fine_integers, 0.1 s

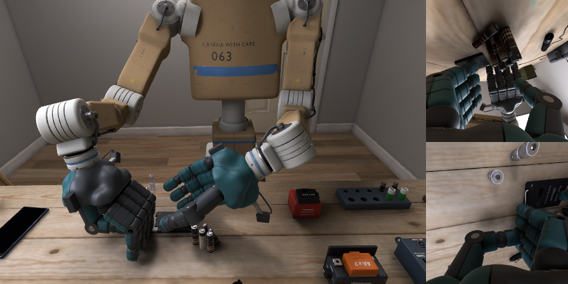R 656 -289 17, 14 19 -97, 8 98 21, 0, tips 0 30 144, 43 52 181, 14 52 181, -14 52 181, -43 52 181. L 634 -156 76, 9 -86 -51, 95 -8 30, 79, tips 0 54 180, 43 -51 184, 14 -51 184, -14 -51 184, -43 -51 184. Camera 1053 -69 461, -88 -2 -48, -1 100 -3
65643,-28926,1687,1398,29879,3058,0,0,2970,14441,4273,5241,18099,1424,5243,18100,-1425,5243,18100,-4273,5243,18100,63382,-15556,7643,17170,13361,-6549,7927,0,5375,18021,4273,-5133,18354,1425,-5132,18354,-1424,-5132,18354,-4273,-5132,18354

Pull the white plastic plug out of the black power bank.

65574,-28601,776,1460,29755,2627,277,0,2955,14437,4273,5641,18299,1424,5643,18300,-1424,5643,18300,-4273,5643,18300,63297,-15698,6470,17018,13223,-6415,8275,0,5403,18013,4273,-6636,18455,1424,-5040,18338,-1424,-5040,18338,-4273,-5040,18338
